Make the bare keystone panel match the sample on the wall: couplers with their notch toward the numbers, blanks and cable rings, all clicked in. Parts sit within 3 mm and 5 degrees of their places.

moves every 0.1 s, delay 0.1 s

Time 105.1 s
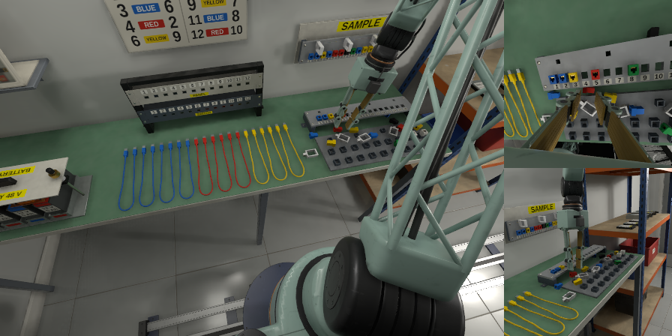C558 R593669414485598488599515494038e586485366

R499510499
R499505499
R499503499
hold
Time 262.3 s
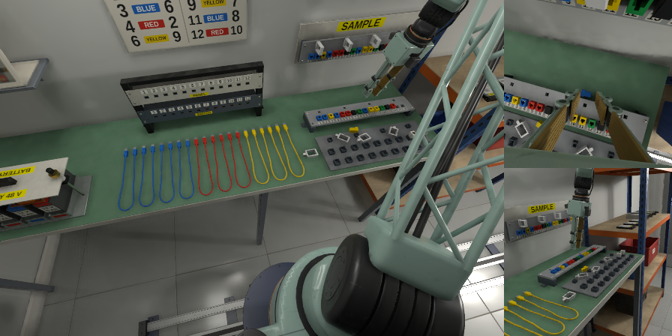C558 R629662455486598511595510531041e604497369

R497514502499505498500
hold
hold
hold
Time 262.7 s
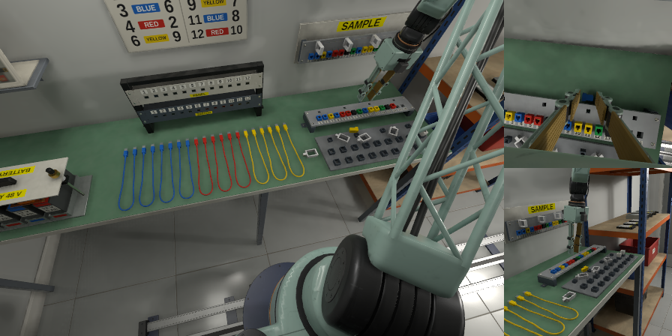C558 R627668456490599510597508522041e602499372

hold
hold
R501500501
R501499501
hold
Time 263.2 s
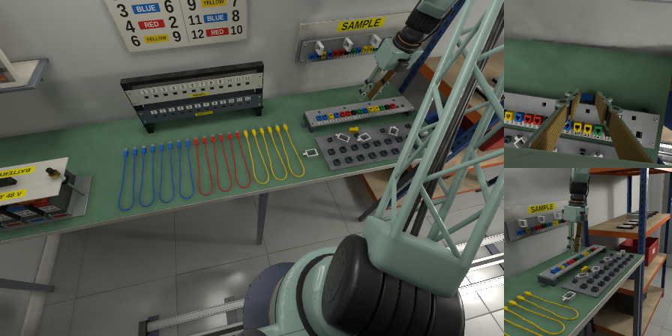C558 R628668456490599510597508522041e602499372

hold
hold
R499506500
R498511500
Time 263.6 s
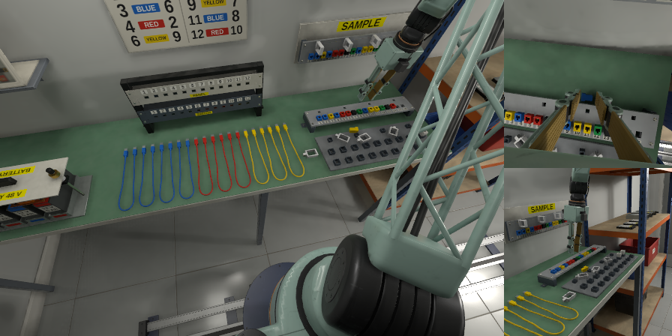C558 R628667456490599510597508522041e602499372

R497515501
R498514501
R499513502501501500500
R499511502
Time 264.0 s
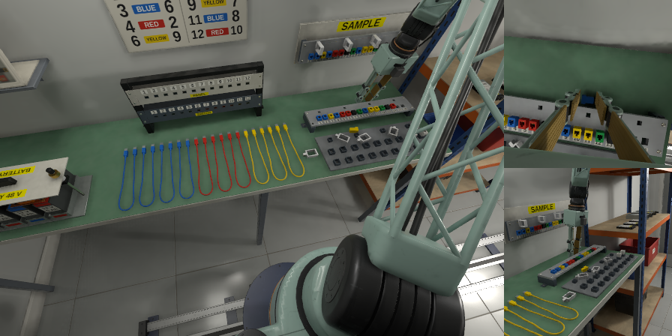C558 R627674456490599510597508522041e603502375

R499506500
R499503500
hold
hold
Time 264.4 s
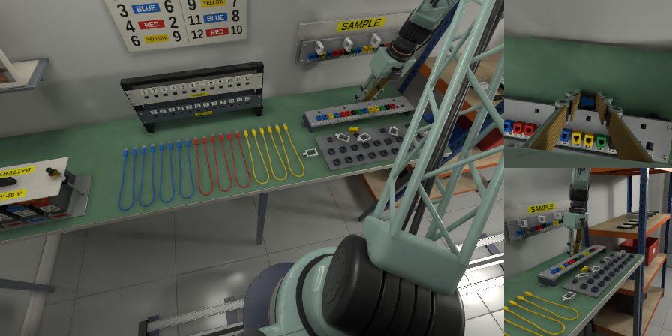C558 R626676457490599511597507521041e603504376

R500500500500500500483
hold
hold
hold
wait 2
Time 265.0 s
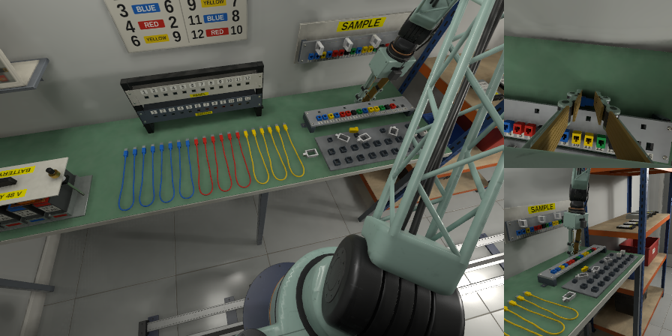C558 R626676457490599511597507521032e603504376

R500497500
R500492501
R500485501
R500478500
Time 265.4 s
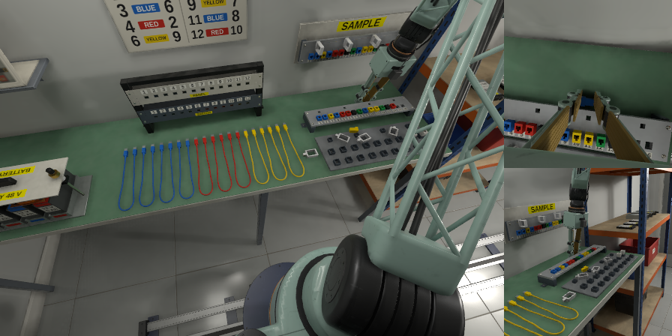C558 R626675457490599511597507521032e603503375

R500472496
R500466490
R500470478499499501500
R499482463
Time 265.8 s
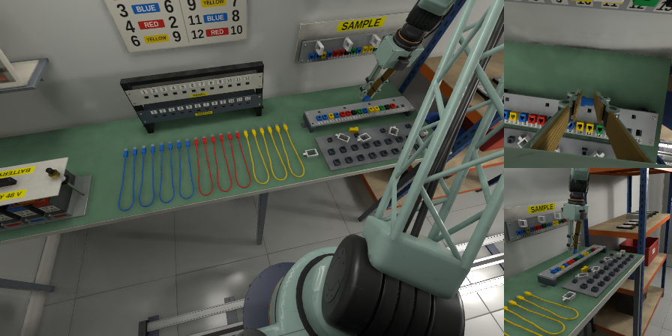C558 R626663455490599512598507521032e600495369

R499496454
R498502450
R499506450
R499509451
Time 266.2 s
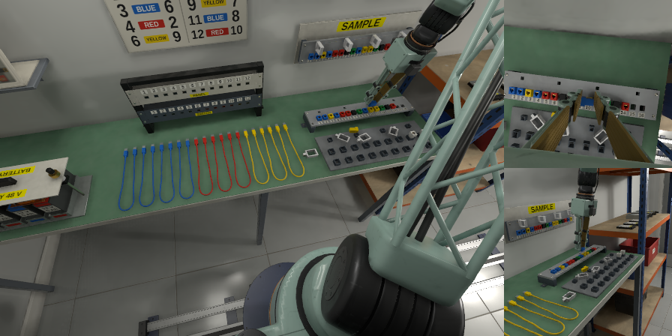C558 R626659437490599513597507522032e601485359

R499513458498499501500
R499518466
R499522477498500501500
R499523488
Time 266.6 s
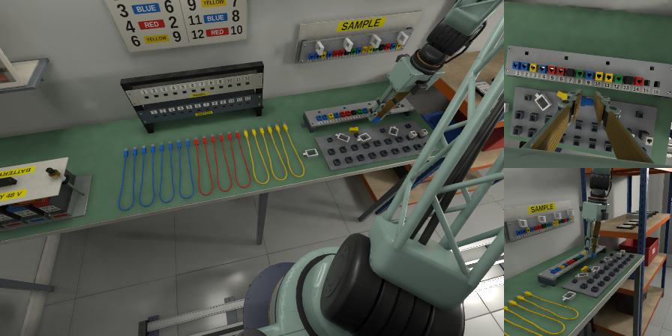C558 R626664419489599512597508522032e604481353

R500517495
R500508499
hold
hold
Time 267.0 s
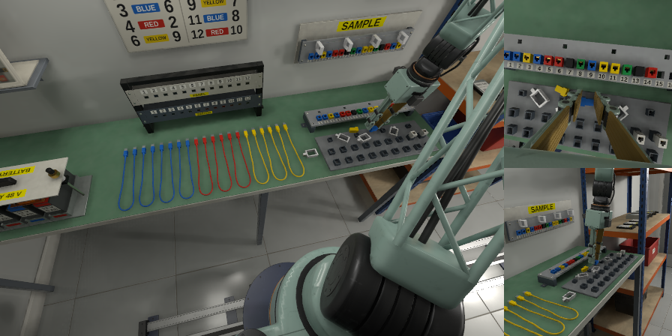C558 R626671415488599511597509522032e607485356

hold
R501504500
R501508501500499500500
R501508501
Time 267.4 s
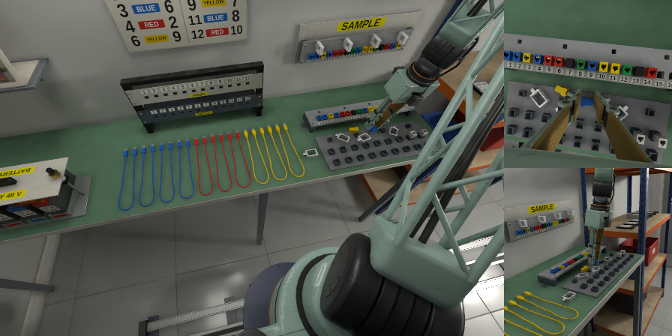C558 R626672415489599511597509522032e607485356

R500505500
hold
hold
hold
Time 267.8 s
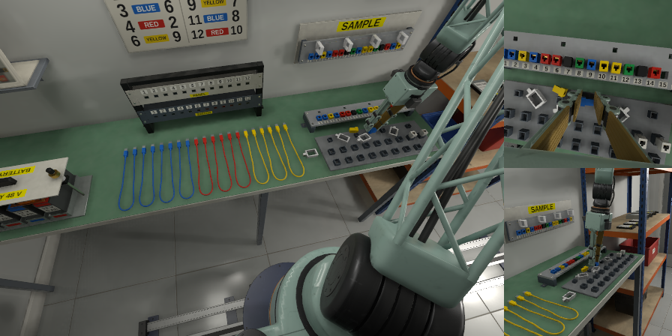C558 R626674416488599511597509523032e608487358

hold
R500500500500500500510
hold
hold
hold
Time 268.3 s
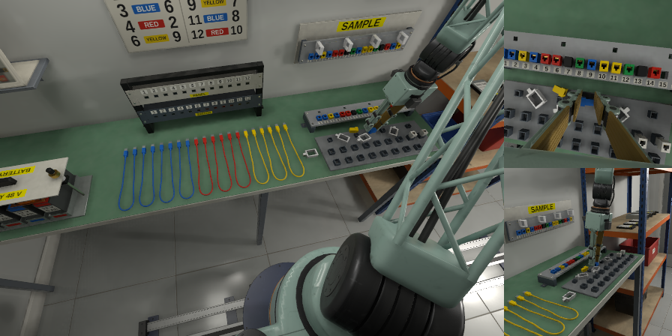C558 R626674416489599511597509523034e608487358

R500499500
R501491499499499499500
R501484498498497497488
R498485497496492493500
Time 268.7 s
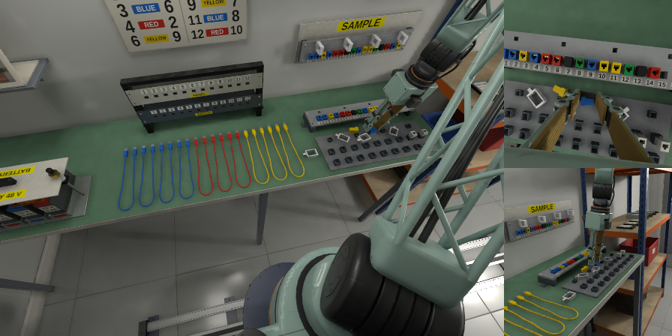C558 R626673415489599510597508523042e607486357

R496491497494488490500
R494496498493487488500
R494497498493487488500
R493499499493486488500
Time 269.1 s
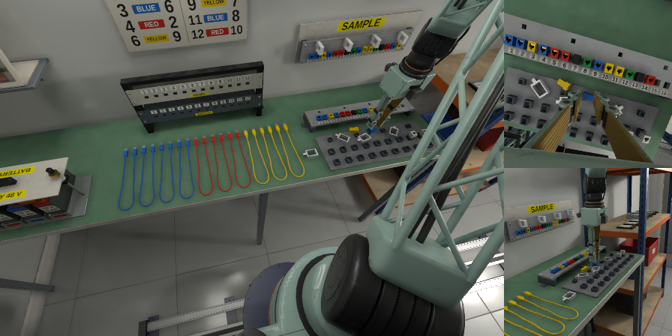C558 R625668414500600503593499537030e598482357

R494499498493486487500
R494500498493486487500
R494500498493487487500
R495500498493487487500
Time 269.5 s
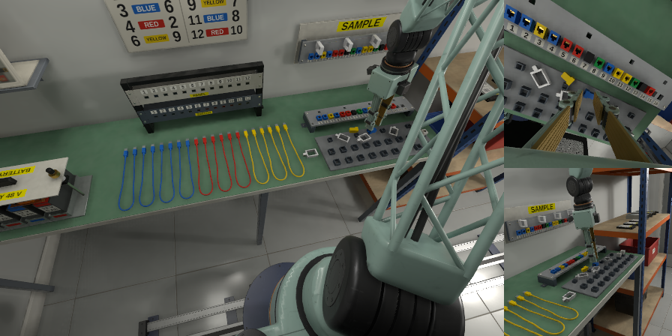C558 R622667413518598496582488556030e588482361

R494500499493486487500
R494500499493486488500
R495500499493487488500
R495500498493487487500
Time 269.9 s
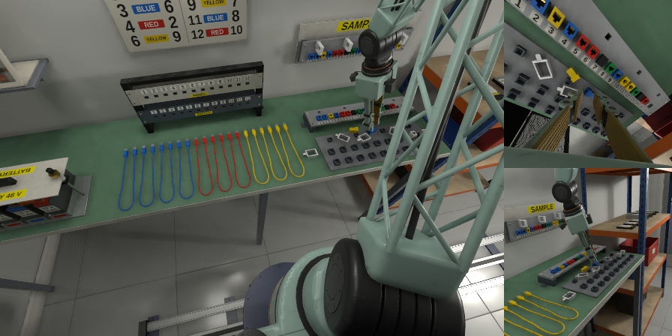C558 R620667412536593492566481573030e577483366

R495500498493486487500
R494500499493486487500
R495500499493487488500
R495501499493487488500
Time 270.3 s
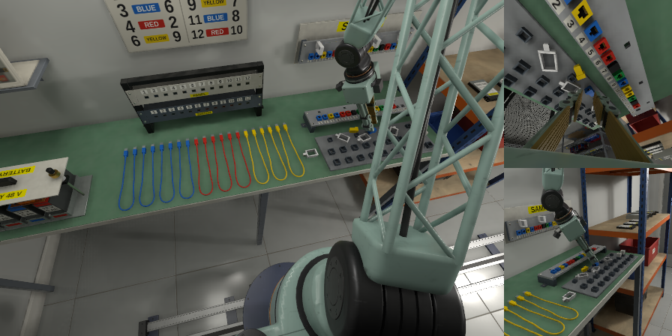C558 R618667412553584493546478586030e566487372

R495500498494487488500
R494501498494486488500
R494500498493486487500
R495500498493487487500
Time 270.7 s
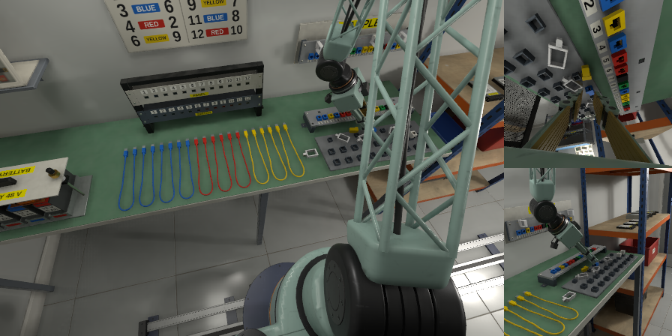C558 R616667411567574498524481595030e557492378

R494501499494487488500
R494501498494487488500
R494501498494487488500
R493502498493487488500
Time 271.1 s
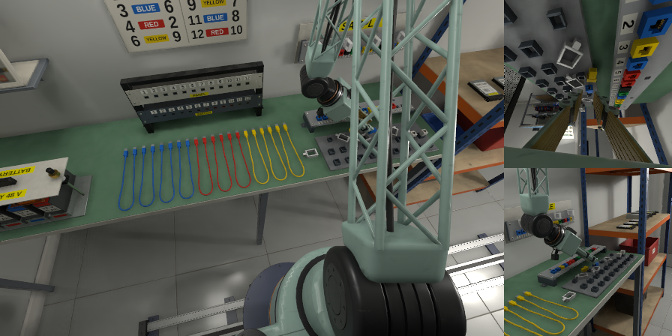C558 R613667411579561507501488599030e547499384

R494503497493487488500
R500506499495489490500
R507507501497492492500
R507505501498496495500
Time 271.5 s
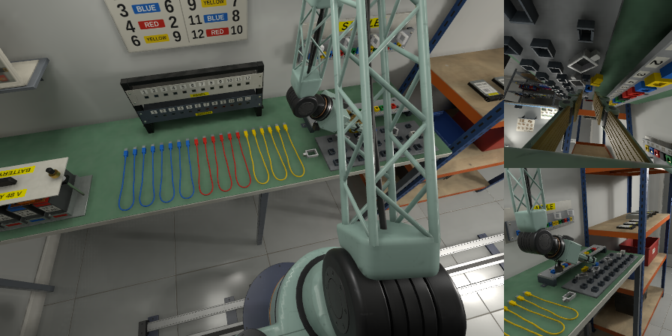C558 R612668410585549517481498598030e540509391

hold
hold
hold
R504503501
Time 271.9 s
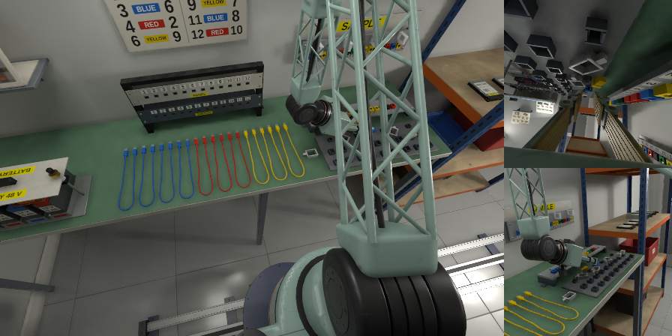C558 R613670410587545520478501597030e540513393

R508505501500499500500
R512507502
R513507502
R512506503
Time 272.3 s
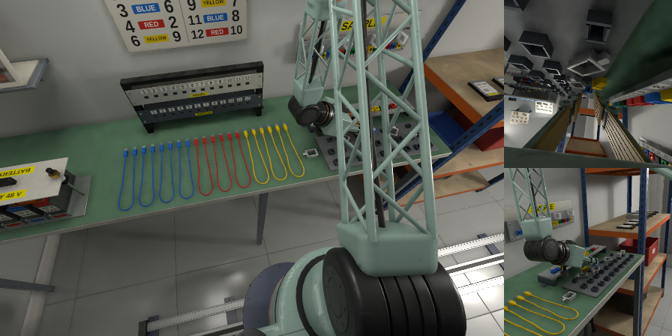C558 R616672410587545520477501597030e543515395

R509504502
R505502501
R503501501
R501500500
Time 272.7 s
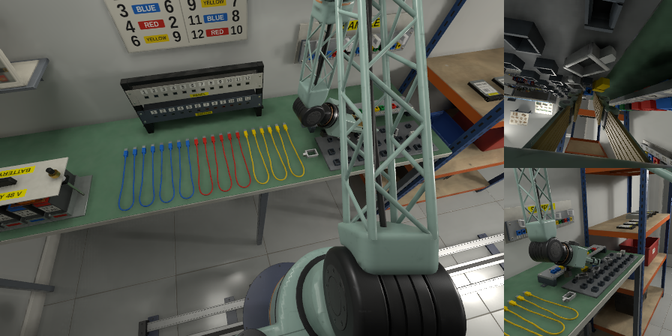C558 R620674411587545520477501597030e547517396

hold
R500500500500500500483
hold
hold
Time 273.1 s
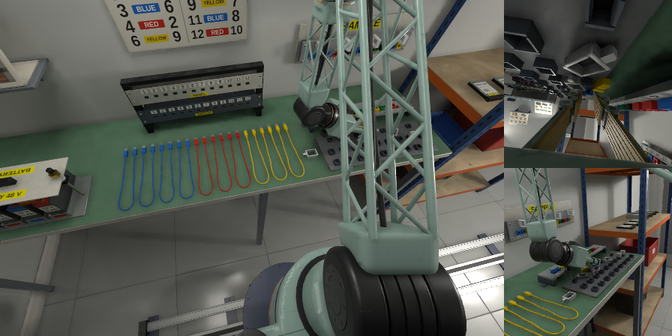C558 R620674412587545520477501597030e547517396

hold
hold
hold
R500499500
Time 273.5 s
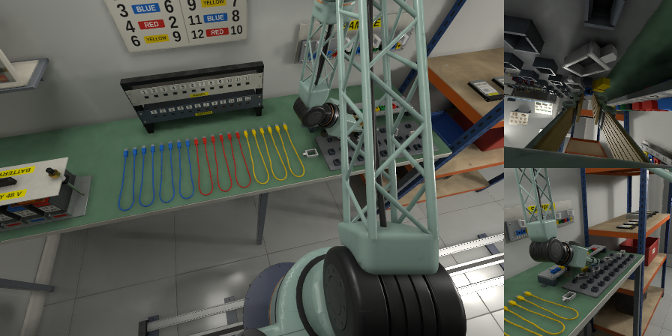C558 R621674412587545520477501597021e547517396

R501490500500500502500
R502480502499500505500
R509475506498500511500
R515476511497500515500
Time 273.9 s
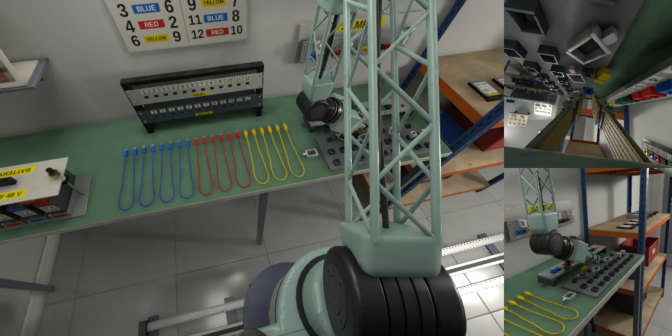C558 R621668412585549520477500597021e549511392

R520481513496501518500
R521486515496500520500
R522491516496499521500
R522493515497499520500
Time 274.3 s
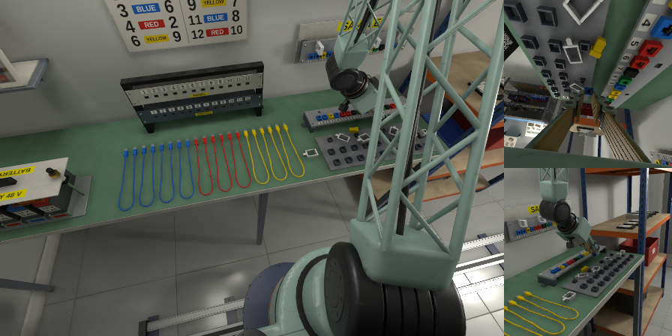C558 R630661418570570515478502598021e564490375

R519494514498499518500
R516495512498499516500
R513496510498500514500
R512497509499500513500
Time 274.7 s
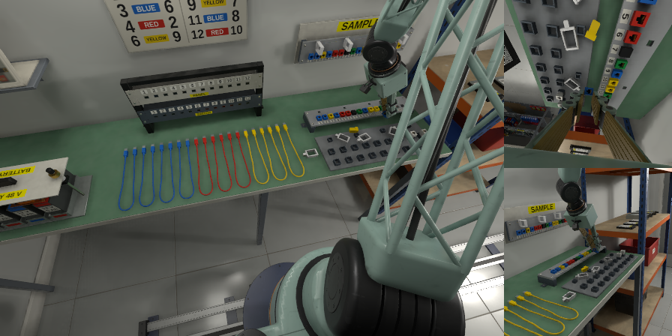C558 R637659424550586511477501597021e579481364

R511497509499500511500
R510497508499499510500
R510498507498499510500
R511498506498500510500
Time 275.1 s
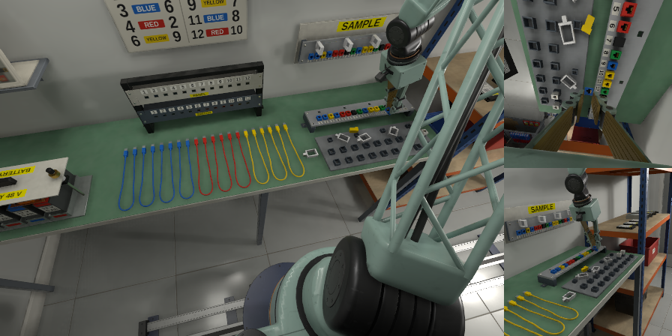C558 R641658427536593508477500597021e588480360

R511498507498500511500
R511498508498500511500
R512497509498500513500
R514497510497500515500
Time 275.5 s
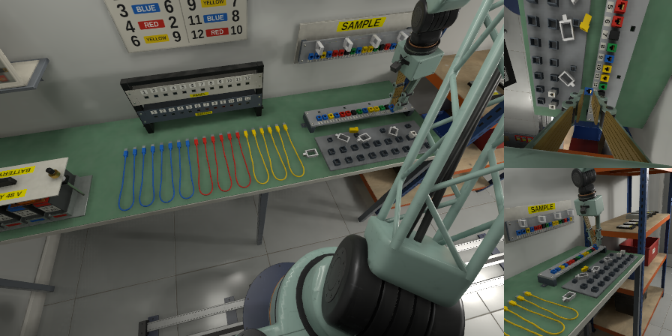C558 R646656430521598504478501597021e596482359

R517497513497500517500
R518497515497500519500
R520497515497500520500
R522497516497500520500
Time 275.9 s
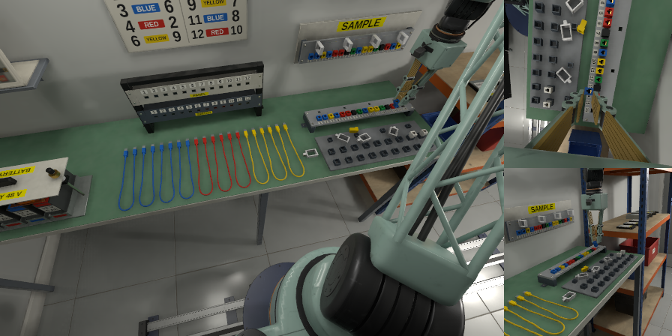C558 R653654436496600498478501597021e609491361

R523502516498500519500
R523508516498500517500
R518515512498501514500
R511521507498501511500
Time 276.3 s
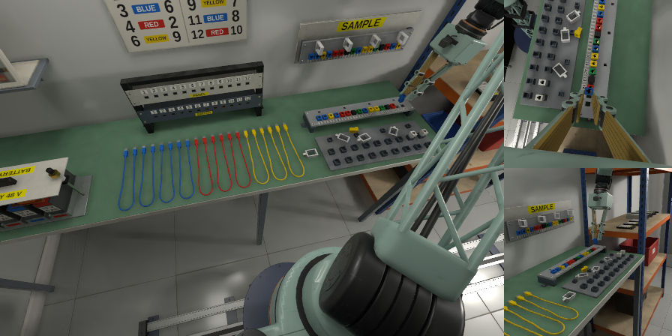C558 R663655444470595493477500597021e627510367

R504519502499500507500
R501511499
hold
R500500499
